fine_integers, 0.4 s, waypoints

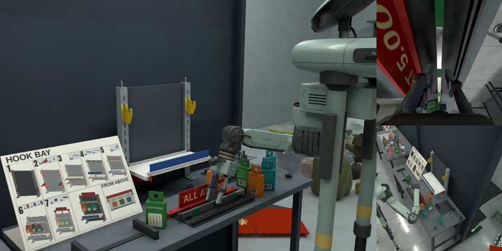R 561 78 39, 0 37 -93, -100 0 0, 27. Base. Camera -328 1067 575, 71 -68 -19, -69 -72 0
56056,7840,3913,-20089,20143,3832,2702,0,0,0

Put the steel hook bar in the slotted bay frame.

56080,8065,3470,-20068,20141,3813,2,1,-7,0
